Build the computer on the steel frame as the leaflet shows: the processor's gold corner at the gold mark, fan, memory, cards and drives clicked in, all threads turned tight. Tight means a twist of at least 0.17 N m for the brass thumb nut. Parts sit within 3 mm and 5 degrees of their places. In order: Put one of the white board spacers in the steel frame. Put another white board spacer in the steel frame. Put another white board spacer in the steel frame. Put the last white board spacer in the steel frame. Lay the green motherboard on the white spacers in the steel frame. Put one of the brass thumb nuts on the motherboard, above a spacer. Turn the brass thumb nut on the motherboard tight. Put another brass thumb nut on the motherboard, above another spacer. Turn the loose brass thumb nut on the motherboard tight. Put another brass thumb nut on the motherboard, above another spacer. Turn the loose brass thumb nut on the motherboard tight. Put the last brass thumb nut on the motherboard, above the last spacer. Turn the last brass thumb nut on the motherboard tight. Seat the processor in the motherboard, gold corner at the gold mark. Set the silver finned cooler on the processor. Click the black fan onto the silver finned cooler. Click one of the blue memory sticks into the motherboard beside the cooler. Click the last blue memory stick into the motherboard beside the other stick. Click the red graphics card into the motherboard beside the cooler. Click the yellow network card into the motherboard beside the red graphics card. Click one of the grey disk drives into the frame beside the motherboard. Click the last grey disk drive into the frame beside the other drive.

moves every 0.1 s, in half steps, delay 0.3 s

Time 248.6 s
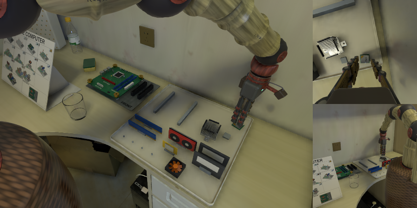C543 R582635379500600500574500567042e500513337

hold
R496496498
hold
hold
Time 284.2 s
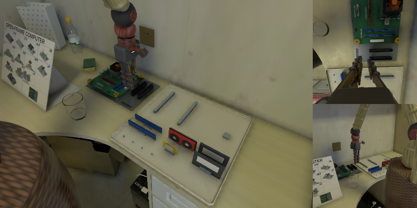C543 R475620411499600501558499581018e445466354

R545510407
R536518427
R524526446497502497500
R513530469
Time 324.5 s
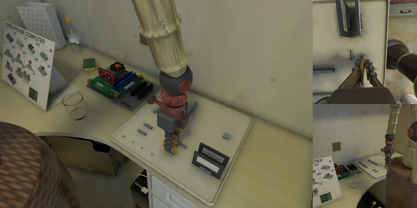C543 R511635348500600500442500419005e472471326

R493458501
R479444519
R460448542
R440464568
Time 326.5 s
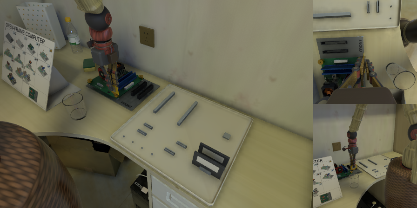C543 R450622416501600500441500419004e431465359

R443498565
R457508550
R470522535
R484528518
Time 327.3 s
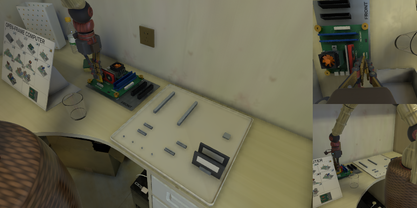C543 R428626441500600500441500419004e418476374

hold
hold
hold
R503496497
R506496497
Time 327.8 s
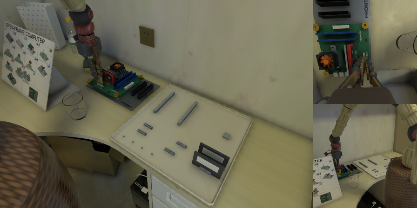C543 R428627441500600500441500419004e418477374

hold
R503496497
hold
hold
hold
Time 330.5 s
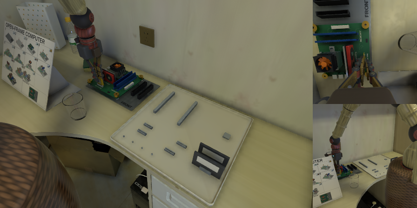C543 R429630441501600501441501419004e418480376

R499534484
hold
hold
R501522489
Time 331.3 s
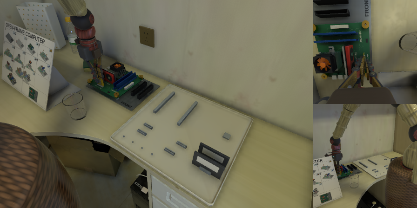C543 R429631441500600501441501419004e418480376

hold
hold
R500492497500500497510
R500496497500500500507
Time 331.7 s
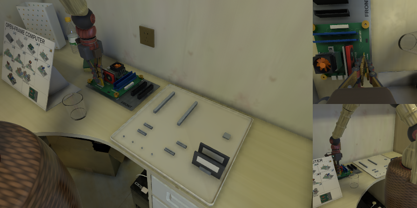C543 R429631441500600500441500419004e418479376

R502496496500500500500
hold
hold
hold
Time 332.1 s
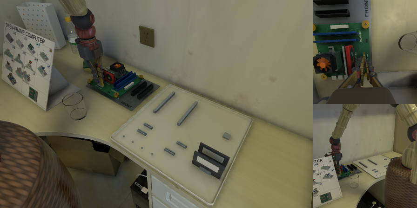C543 R429631441500600500441500419004e418479376

R500498497
hold
hold
hold
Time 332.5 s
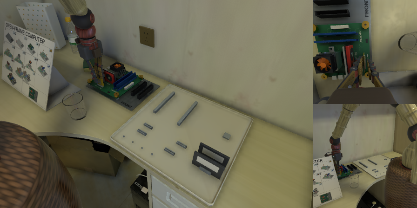C543 R429631441500600500441500419013e418479375

hold
hold
R502498496
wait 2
R500496497
hold
R500492497
R502476496
R504454496500498500506
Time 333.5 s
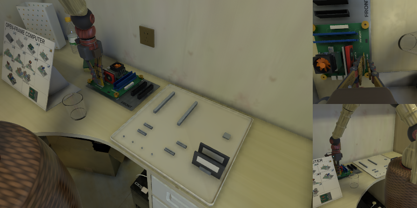C543 R429631441500600500441500419013e418479376

R516432485500488500500
R534424469500476500500
R562442443500462500500
R586470425500450500500
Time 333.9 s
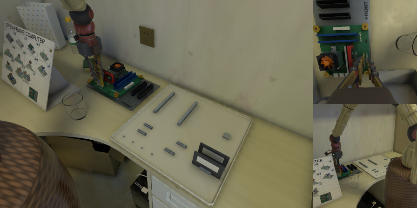C543 R430623440501600500444500417013e418473372

R596490415499440501500
R598496414499434501500
R598496414500428500500
R596498413500422500500
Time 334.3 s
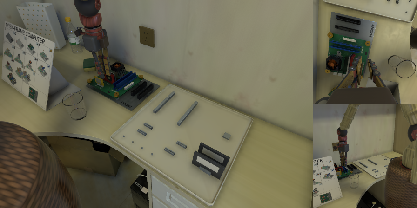C543 R446615426500600501474501403019e426464362

R596498413499418499500
R596498413499416499500
R596498413499412499500
R598498414499410499500
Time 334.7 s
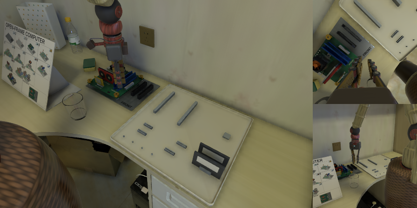C543 R463615410499600501521501402019e435462355

R598498414499408499500
R596498413500408500500
R596498413500410500500
R595498414499412499500
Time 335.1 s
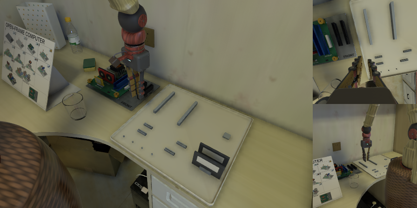C543 R487615390499600501580501440019e449460343

R595498414500412497500
R596498415500414497500
R596496415500420497500
R595496414499424499500
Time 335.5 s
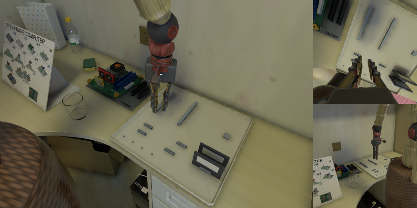C543 R507615372499600501600501500019e460461333

R595496417500430497500
R592498419500436497500
R580498427499448499500
R572500437499458499500
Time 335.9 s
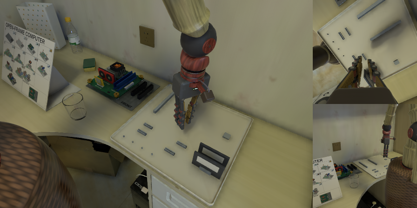C543 R527615354499600501585500553019e471463323

R558508450499468496500
R540520464500476497500
R522526480499486499500
R508526490499494499500
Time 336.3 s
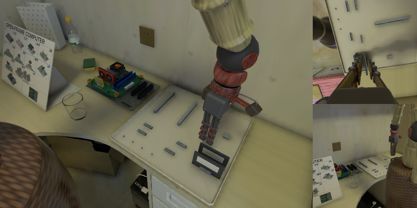C543 R543616341499600501564500577019e479468316

R501514499
R497502500
hold
hold
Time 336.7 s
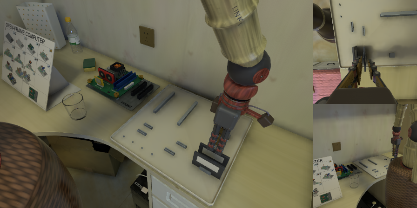C543 R546622338499600500558500581019e483472315

hold
hold
R496496501
hold
R494496500
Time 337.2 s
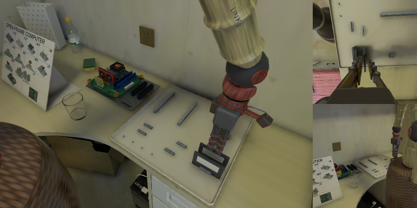C543 R546622338500600500559500581019e483472315

hold
hold
hold
hold
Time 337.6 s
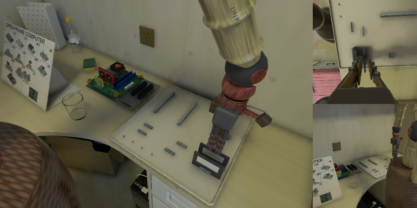C543 R546622338500600500559500581019e482472316

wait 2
R499508499
R499520496
R497528497
R499526499
R499522499
R499514499500498500481
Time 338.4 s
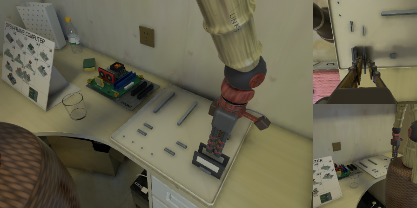C543 R546626338500600500559500581019e484474316

R496506498
R497502500
hold
hold
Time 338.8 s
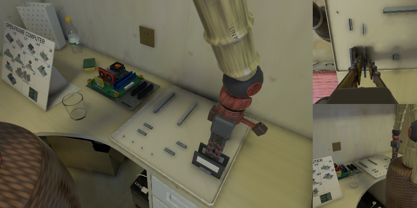C543 R546630338499600500558501581019e486477317

hold
hold
hold
hold
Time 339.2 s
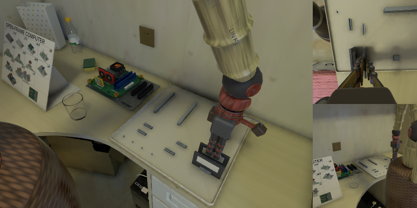C543 R546630338499600500558501582007e486478317

R497474497
R494450503500502497500
R482434522500510497500
R465438545500518500500
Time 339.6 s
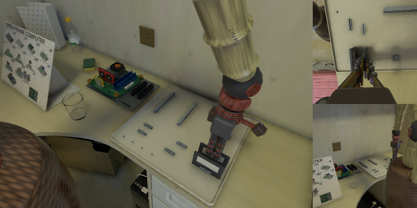C543 R546629338499600500558500581006e485477316

R446460574499528501500
R432482597499536501500
R424494607499544499500
R425492608499548499500
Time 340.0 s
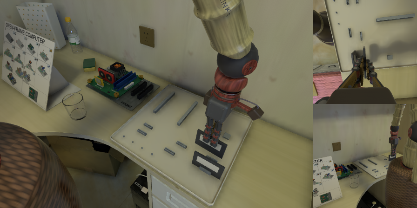C543 R540617347501600500568500574006e477468320

R424492607500552500500
R424492607500556500500
R424494607500560500500
R424494607499560499500
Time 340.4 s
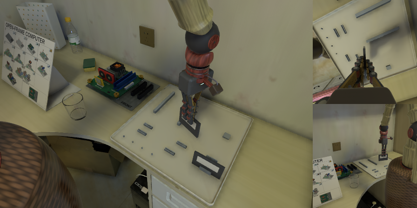C543 R526617367501600498586500551006e471467330

R424494607499560499500
R426492608500560500500
R424492607500558503500
R424492607500556503500
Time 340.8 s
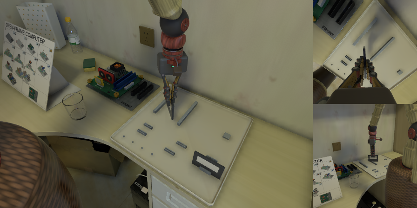C543 R508616393501600496600499506006e460468346

R426492605500552500500
R426494603500548500500
R433494596500538500500
R442496582501530501500
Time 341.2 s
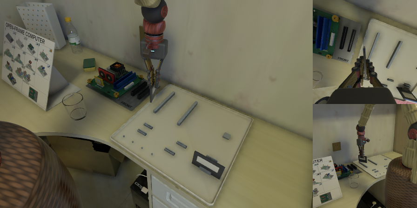C543 R495615413499600495596500470006e454470355

R456508564501524501500
R468520545501518501500
R482528525501510501500
R492526510
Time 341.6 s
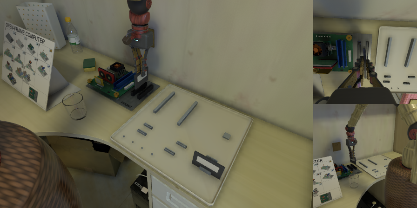C543 R480616434497600495584499445006e446477367

R500514500
hold
hold
hold
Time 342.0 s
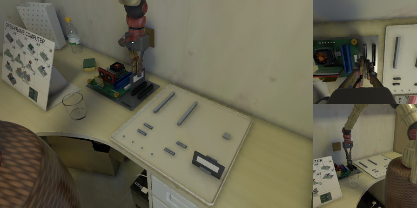C543 R478622437496600495581500441006e445482370

hold
R499498499
R500498497
hold
hold
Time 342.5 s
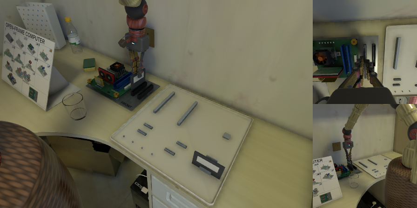C543 R478621437496600495581500441006e445481370

hold
hold
hold
hold
hold
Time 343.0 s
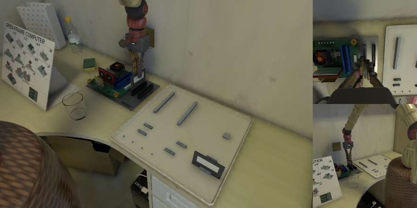C543 R478622437496600495581500442006e445482370

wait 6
R500496497
R499496496
R500498494501502499500
hold
R500500497
R499504499
R499506499
R500504500
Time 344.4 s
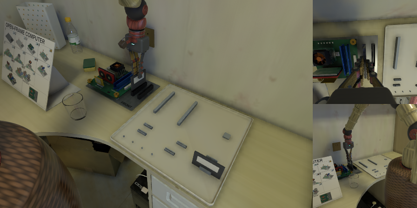C543 R478622437497600496581500441006e445481370

R500500500501500499500
R499502496504500496500
R497504494506498495500
R496506493504498496500
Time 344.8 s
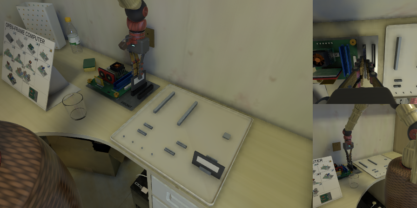C543 R478624437497600496581500441006e446482371

R496506496503500497500
R497508497
R499508496501500499500
R497510494
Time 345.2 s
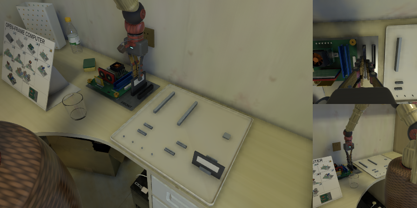C543 R478625436500600499581500441006e445482370

R497510494
R499510496
R497512494
R497514494
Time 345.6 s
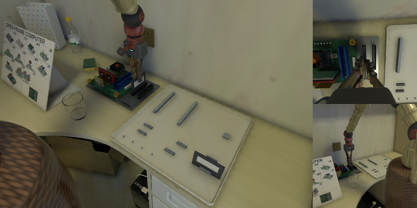C543 R478627436501600501581500441006e445482370

R496516493
R498516491
R496516490
R496520490
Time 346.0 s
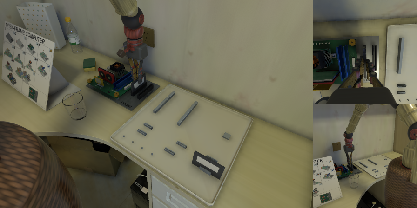C543 R478629436501600501581500441006e445484371

hold
hold
R498512491
R497504494
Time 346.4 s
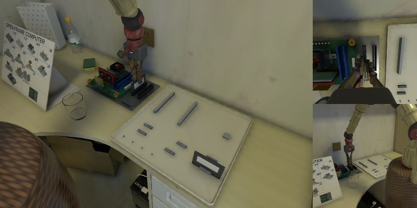C543 R478629436501600501581500441006e445484371

R499498496
R500492497
R500490497
hold
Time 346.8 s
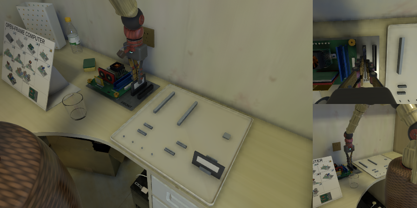C543 R478629436501600501581500441006e445484371

hold
R500494497499500501510
R500496497500500500509
hold
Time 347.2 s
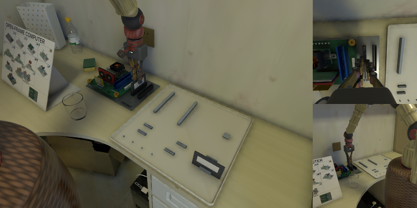C543 R478629436501600501581500441006e445483370

hold
hold
hold
hold
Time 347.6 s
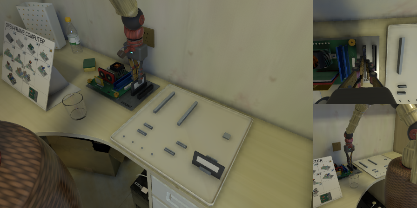C543 R478629436501600501581500441008e445483370

hold
R499476499
R500454494500500500504
R508432482500494500500
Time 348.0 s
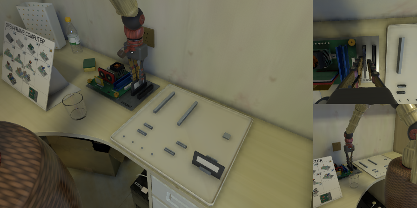C543 R478629436501600501581500441015e445483370

R516430461499486501500
R537444434499476501500
R552468409499470501500
R562488392499462501500
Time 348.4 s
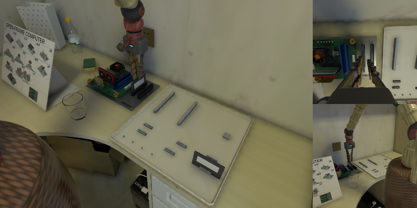C543 R479620434501600501583500444015e444478367

R563494391500458500500
R562500390500454500500
R560498391500450500500
R560498391499448499500
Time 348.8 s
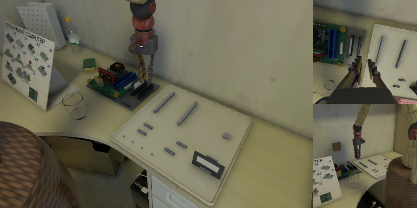C543 R492614412500600501595500469019e450467353

R560498391499446499500
R560498391499446499500
R560500391499446499500
R560498391499446499500
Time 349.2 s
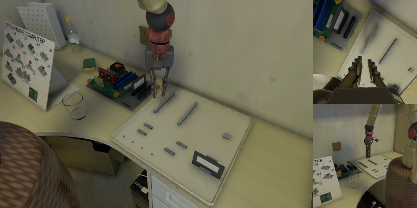C543 R505614390500600501600500505019e458464341

R560498391499446499500
R562498392499448499500
R562498392499450499500
R559498395499456499500
